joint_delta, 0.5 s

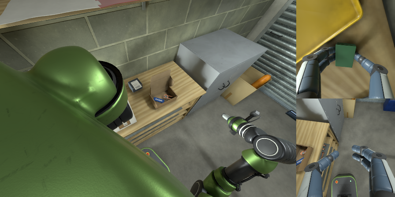R joints -6 8 140 37 -101 104, 529 -118 405, 64 0 -77, 0 -100 0, 32, tips 0 -25 145, 12 24 146, -12 24 147. L joints 82 37 33 39 -46 113, 219 820 17, 0 0 -100, 80 59 0, 38, tips 0 27 145, 12 -29 147, -12 -29 147. Torso joints 752. Base. Head 46 57. Camera 81 53 925, 38 39 -84, 72 -70 0

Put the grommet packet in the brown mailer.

R500500500500500500501t500500500i500500500m500500500 L500464610462442558485t500480493i500518495m500519495 B500500500 E499500
